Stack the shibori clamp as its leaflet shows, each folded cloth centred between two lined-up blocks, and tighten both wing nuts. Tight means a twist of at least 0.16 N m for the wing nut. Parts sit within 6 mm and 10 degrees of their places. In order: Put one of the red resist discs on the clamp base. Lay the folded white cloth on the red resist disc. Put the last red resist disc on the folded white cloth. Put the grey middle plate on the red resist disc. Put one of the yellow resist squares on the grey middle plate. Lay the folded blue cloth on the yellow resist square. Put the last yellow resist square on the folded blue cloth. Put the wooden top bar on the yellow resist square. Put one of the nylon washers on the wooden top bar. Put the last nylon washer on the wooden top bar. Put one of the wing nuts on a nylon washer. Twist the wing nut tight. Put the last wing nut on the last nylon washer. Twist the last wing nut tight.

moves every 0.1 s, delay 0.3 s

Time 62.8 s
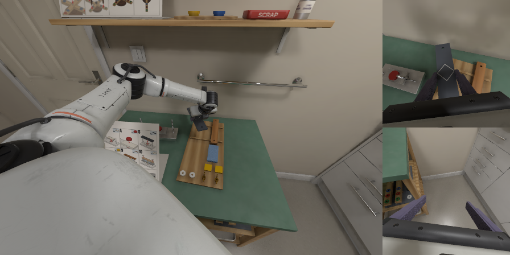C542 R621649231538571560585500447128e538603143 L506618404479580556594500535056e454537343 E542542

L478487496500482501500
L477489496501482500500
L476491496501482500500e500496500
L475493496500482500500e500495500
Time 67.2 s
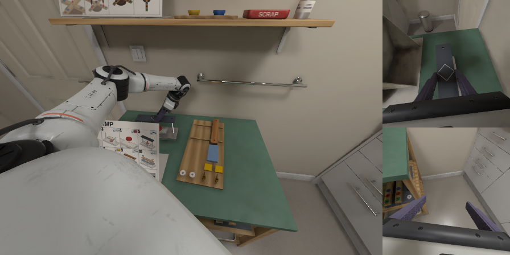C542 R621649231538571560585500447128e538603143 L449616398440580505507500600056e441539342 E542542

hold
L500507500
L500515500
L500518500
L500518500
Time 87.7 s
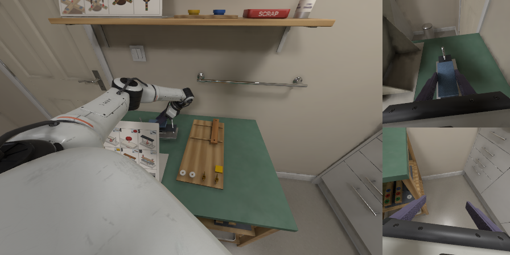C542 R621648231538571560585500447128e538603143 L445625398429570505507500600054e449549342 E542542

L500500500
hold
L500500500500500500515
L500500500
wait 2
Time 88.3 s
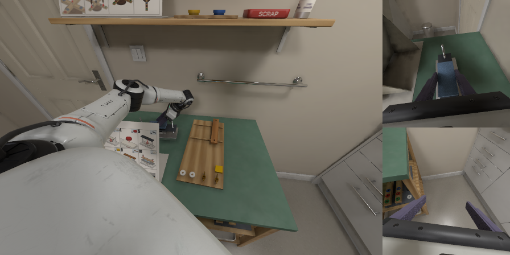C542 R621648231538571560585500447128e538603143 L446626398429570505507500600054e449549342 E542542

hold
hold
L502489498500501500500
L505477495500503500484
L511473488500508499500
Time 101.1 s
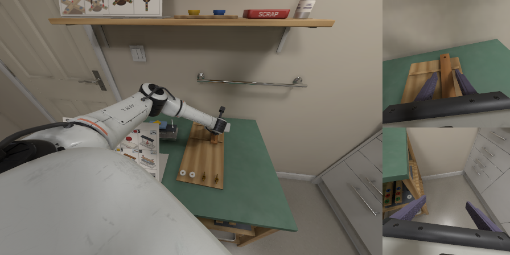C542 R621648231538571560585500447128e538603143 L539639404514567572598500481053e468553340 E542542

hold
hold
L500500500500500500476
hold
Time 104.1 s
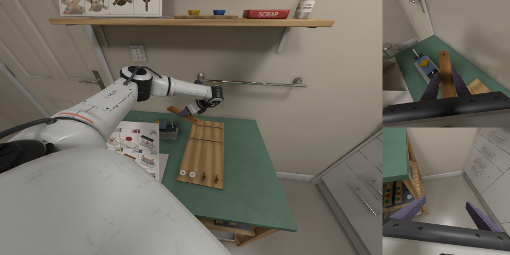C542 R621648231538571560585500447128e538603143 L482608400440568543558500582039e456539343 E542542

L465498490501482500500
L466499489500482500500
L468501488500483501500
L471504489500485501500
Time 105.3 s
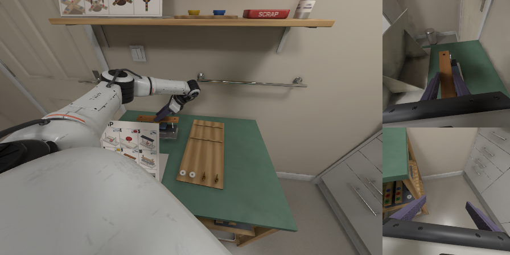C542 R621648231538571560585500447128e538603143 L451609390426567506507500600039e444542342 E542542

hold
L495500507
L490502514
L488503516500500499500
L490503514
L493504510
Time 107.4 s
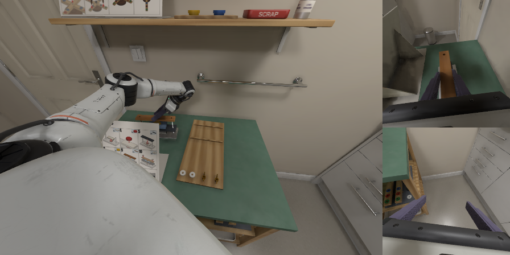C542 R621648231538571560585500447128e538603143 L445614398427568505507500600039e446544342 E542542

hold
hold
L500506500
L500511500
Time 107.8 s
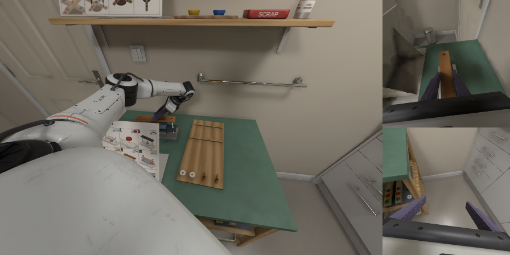C542 R621648231538571560585500447128e538603143 L445614398427568505507500600039e446545342 E542542

L500512500
L501509500
L501507500
L500505500
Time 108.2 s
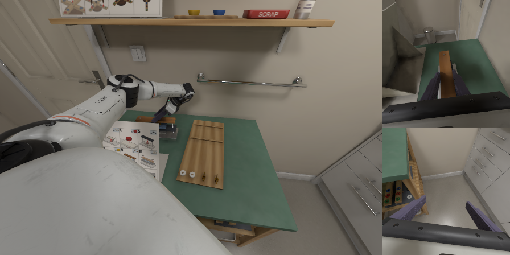C542 R621648231538571560585500447128e538603143 L445617398427568505507500600039e447547342 E542542

hold
hold
L500500500
hold
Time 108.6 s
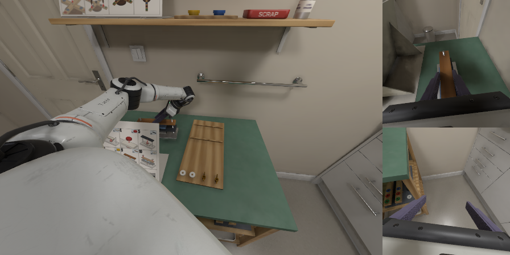C542 R621648231538571560585500447128e538603143 L445620398427568505507500600039e448548342 E542542

L500500500500500500515
hold
hold
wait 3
L504491497
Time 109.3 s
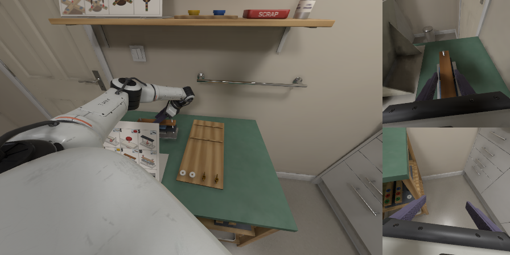C542 R621648231538571560585500447128e538603143 L445620398427568505507500600054e448548342 E542542

L508482494500502500486
L516480488500508500500e488485501
L523484481500513500500e486483500
L527489476500516499500e485489499
L528493473499517499500e489494499
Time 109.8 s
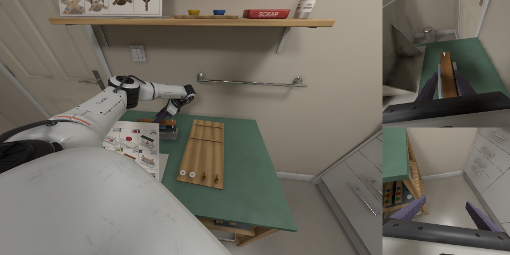C542 R621648231538571560585500447128e538603143 L448615396427568508510500599054e444544342 E542542

L529498472499517499500e496497500
L529500471499517500500
L528502470499518500500
L528504469498518499500
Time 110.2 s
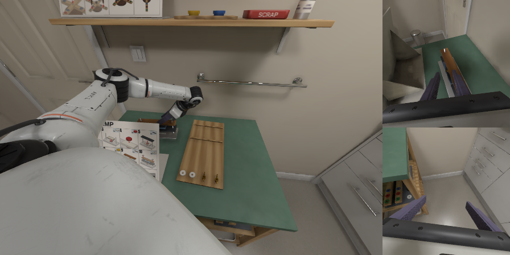C542 R621649231538571560585500447128e538603143 L460611386432569526535499594040e439540342 E542542

L527506468498517499500
L527507469499517499500
L525509468499518500500
L524510468499518500500
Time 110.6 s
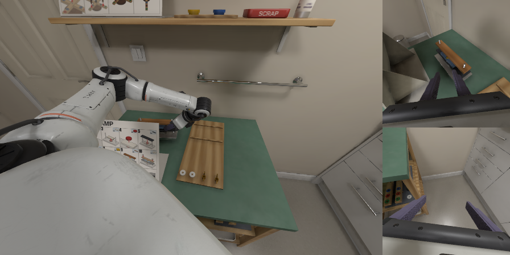C542 R621648231538571560585500447128e538603143 L472612372443570543559499581040e441540342 E542542

L524510468499518499500e516503501
L522511467498518499500
L521513467498518500500
L520514467498517500500
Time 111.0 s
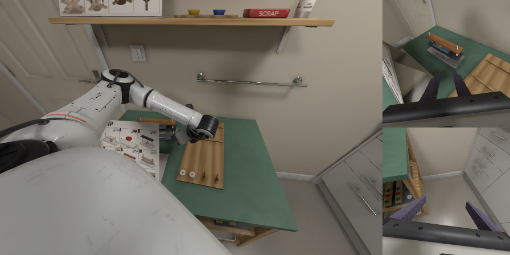C542 R621648231538571560585500447128e538603143 L483615358457570556579499561040e447542343 E542542

L520515467499517500500
L519516467499518499500
L516518468498517499500e522511496
L513518471498515500500
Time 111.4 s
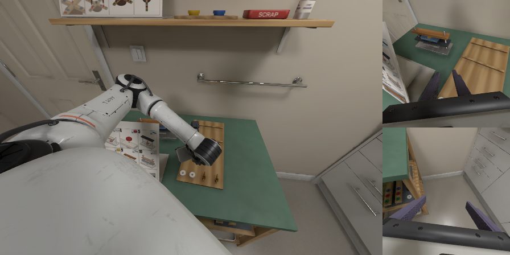C542 R621649231538571560585500447128e538603143 L493621343474572565593500538040e456548342 E542542

L510517479499511500500
L506515486500506500500
L503508493
L501503498
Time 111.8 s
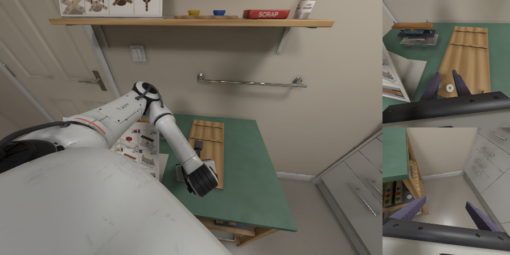C542 R621649231538571560585500447128e538603143 L500629330491573568599500514040e465553340 E542542

hold
hold
hold
L500507500500500500496
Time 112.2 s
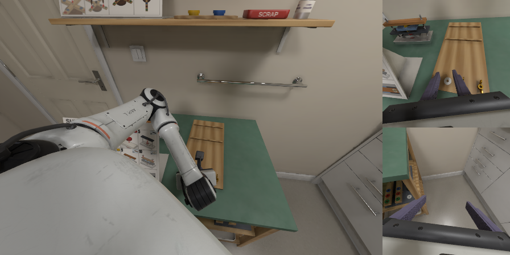C542 R621649231538571560585500447128e538603143 L501632327493573568599500511040e467555339 E542542

L500515500
L500519500
L500518500
L500514500
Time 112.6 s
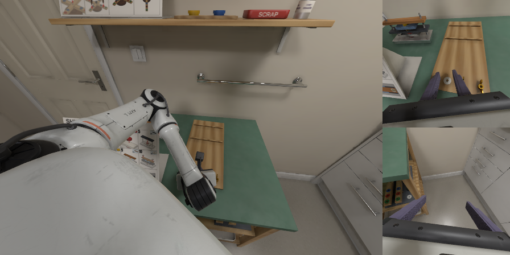C542 R621649231538571560585500447128e538603143 L501635327493573568599500511040e467557339 E542542

L500509500
hold
L500501499
L500501499499500500482
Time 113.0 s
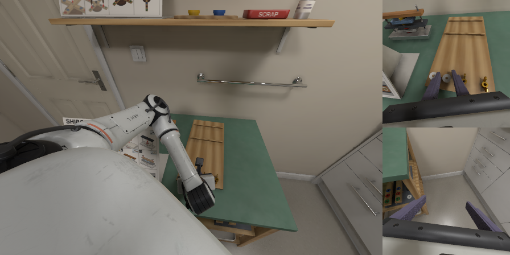C542 R621649231538571560585500447128e538603143 L501642328493573568599500511036e467561338 E542542

hold
hold
hold
hold
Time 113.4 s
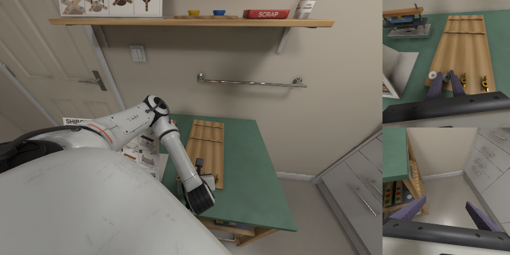C542 R621649231538571560585500447128e538603143 L501642327493573568599500511024e467561338 E542542

L500500501500500500490
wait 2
L500496500
L500492500
L500489500
L500486501e500490503
L499480504e498487503
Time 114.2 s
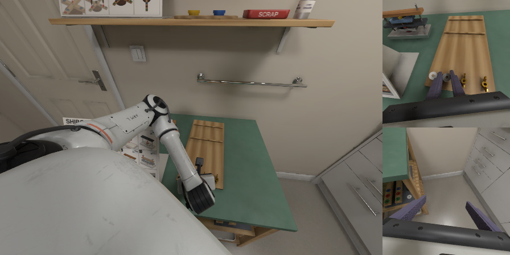C542 R621649231538571560585500447128e538603143 L501640327493573568599500511024e467560338 E542542

L497474509500498500500e492482505
L494467517500494500500
L490461525500491500500
L487460531500489501500
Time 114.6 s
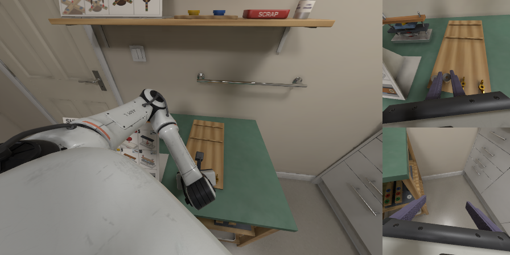C542 R621649231538571560585500447128e538603143 L500632329492573568599500512024e465554340 E542542

L484461534501489501500
L481463536501489500500
L478465537501488500500
L475468537501488500500e463480496
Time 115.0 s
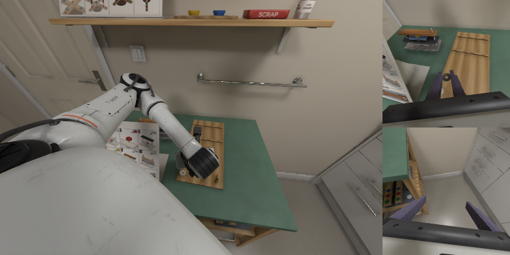C542 R621649231538571560585500447128e538603143 L495615342482573565596500527024e451542343 E542542

L473471537500489501500e464482494
L470475538500489501500
L467478538501488500500
L464482537501489500500
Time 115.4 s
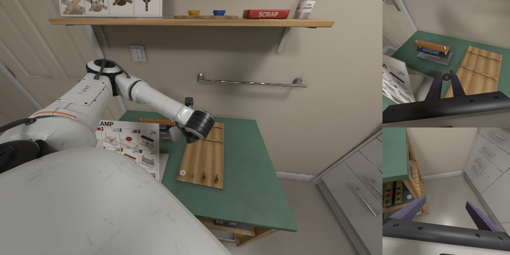C542 R621649231538571560585500447128e538603143 L484600358471574561590500543024e435533341 E542542

L462486536501489500500
L460491535501489500500
L457496533501489501500
L455502530501489501500
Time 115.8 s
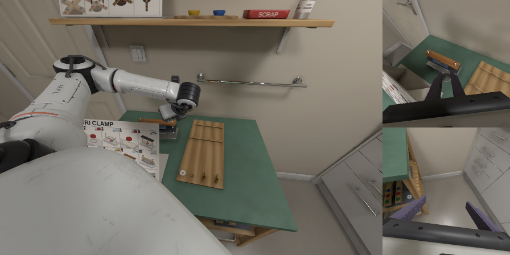C542 R621649231538571560585500447128e538603143 L468592375461574555581500558024e421532336 E542542

L455508528501489500500
L454515525501489500500
L455520521500489500500
L460527516500490500500
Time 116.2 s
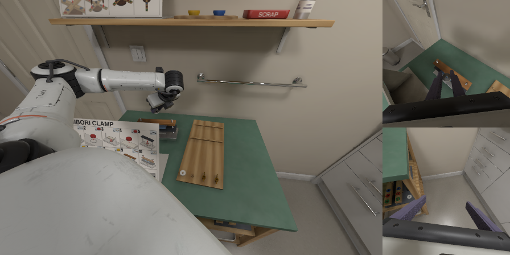C542 R621649231538571560585500447128e538603143 L449593388451573547570500571024e411535332 E542542

L467530512501491500500
Re500500499 L479527507501494500500e501501500
L490520502500497500500
L497510500
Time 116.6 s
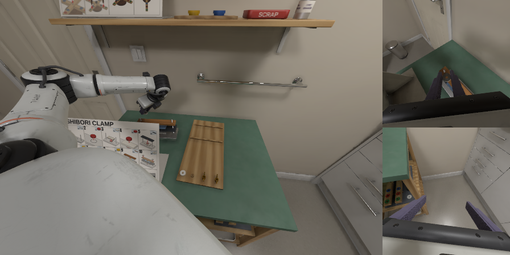C542 R621649231538571560585500447128e538603143 L431604396444573539558500582024e408537329 E542542

hold
hold
hold
hold
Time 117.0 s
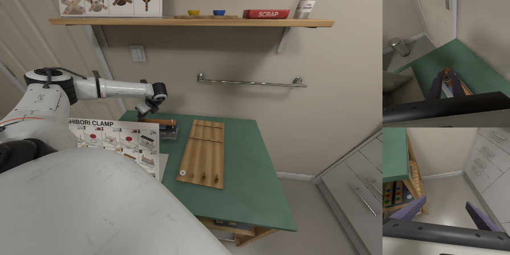C542 R621649231538571560585500447128e538603143 L428609397443573538555500583024e408537330 E542542

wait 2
L494501505
L488502508
L487503509
L489504507
L492505505
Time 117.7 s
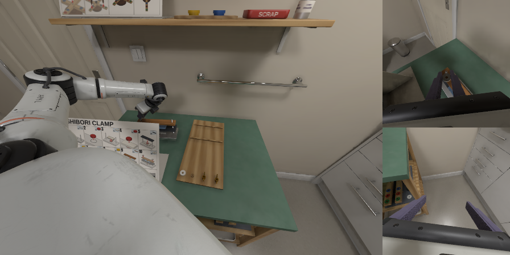C542 R621649231538571560585500447128e538603143 L426610398443573537555500583024e407537329 E542542

L495506502
hold
L500501500
hold
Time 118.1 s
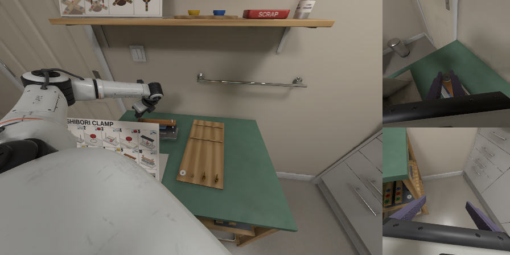C542 R621649231538571560585500447128e538603143 L422611401443573537555500583024e407538329 E542542

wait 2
L500501500
L500502500
L500504500
L500505500
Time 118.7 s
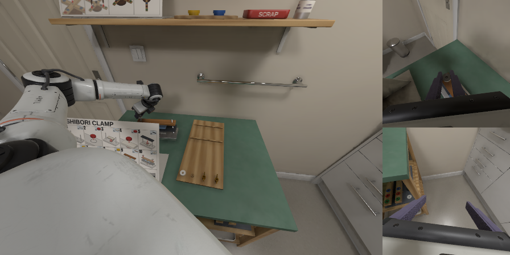C542 R621649231538571560585500447128e538603143 L422612401443573538556500583024e407538329 E542542

L500505500
L500505500
L500505500
L500505500
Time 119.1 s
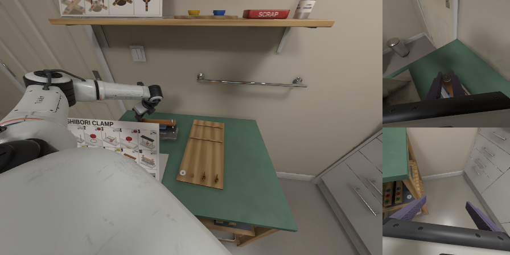C542 R621649231538571560585500447128e538603143 L422614401443573538555500583024e407538329 E542542

L500505500
L500505500
L500505500
L501504500
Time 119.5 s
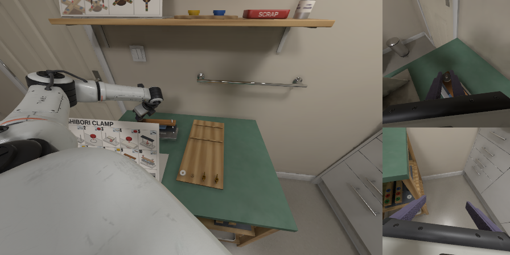C542 R621649231538571560585500447128e538603143 L422616401443573538556500583024e408539330 E542542

hold
L500500500
hold
hold
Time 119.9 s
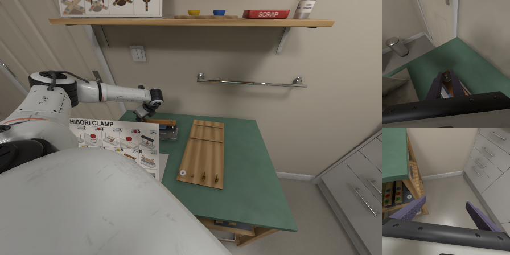C542 R621649231538571560585500447128e538603143 L422618401443573538556500583024e408539330 E542542

L500500500500500500517
hold
hold
hold
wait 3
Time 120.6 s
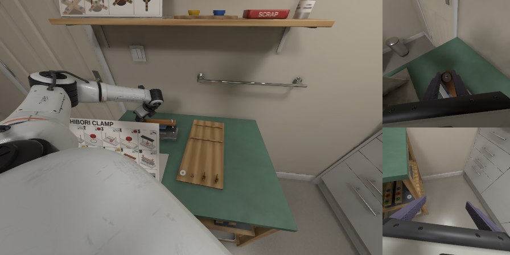C542 R621649231538571560585500447128e538603143 L422618401443573538556500583041e408539330 E542542

hold
L506491500
L514483499500500500504
L528481497
L540484494
L548489489e528494515
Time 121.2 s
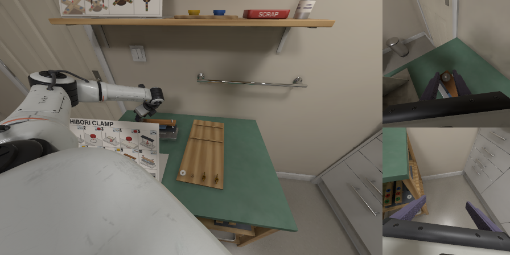C542 R621649231538571560585500447128e538603143 L425614401443573538556500583041e409538330 E542542

Re499501501 L551495485e532494516
L550499480
L549502476500502500500
L546505472500507500500
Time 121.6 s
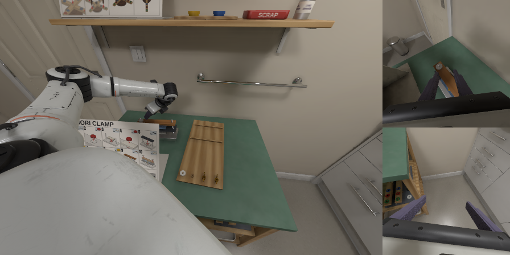C542 R621649231538571560585500447128e538603143 L445610396444573538556500583045e420537336 E542542

L543507468500512500500
L540509464499514500500e517502505
L537511461499515499500e517501505
L532514458499515500500e517502504
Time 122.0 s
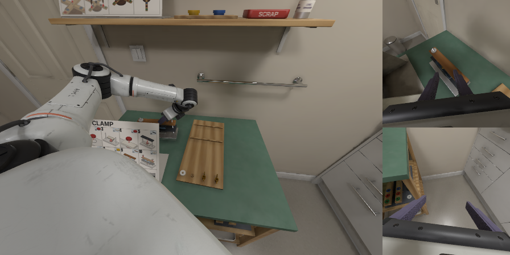C542 R621648231538571560585500447128e538603143 L465611384447573544564500577045e431537340 E542542

L528515456500515500500
L524516454500515500500
L521516453499515499500
L516518452499515500500
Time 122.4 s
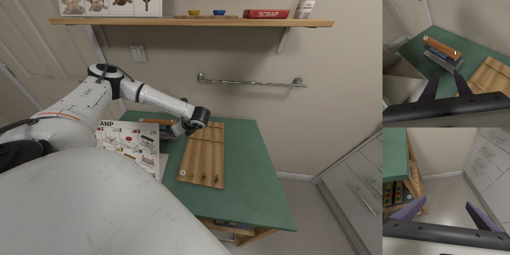C542 R621648231538571560585500447128e538603143 L480616366459573555580500560045e440539342 E542542

L512519451499514500500
L508520453499513500500e526518499
L505520458499512500500e526518497
L502517470500508500500
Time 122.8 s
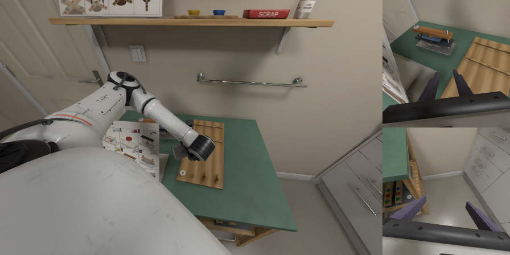C542 R621648231538571560585500447128e538603143 L488624344473573562592500540045e450546342 E542542

L500513482500504500500
L499508492
L500503497499500500500
hold
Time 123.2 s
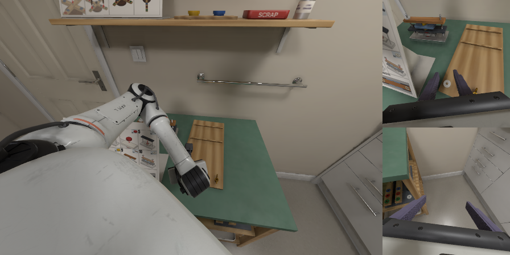C542 R621649231538571560585500447128e538603143 L489632330481573566596500528045e459554341 E542542

hold
hold
L500508500500500500496
L500516500
L500518500
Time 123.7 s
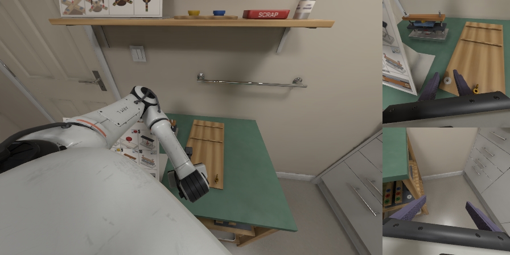C542 R621649231538571560585500447128e538603143 L489632330481574565596500528045e459554341 E542542

L500517500
L500514499
L500510499
hold
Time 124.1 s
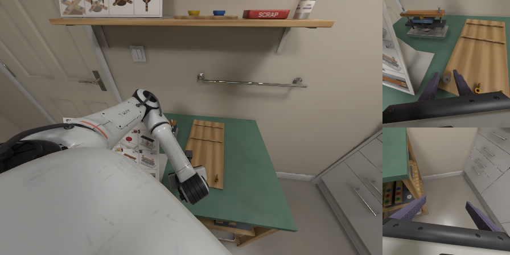C542 R621649231538571560585500447128e538603143 L489639330481573565596500528041e460558340 E542542

L500501500
L500500500500500500477
hold
hold
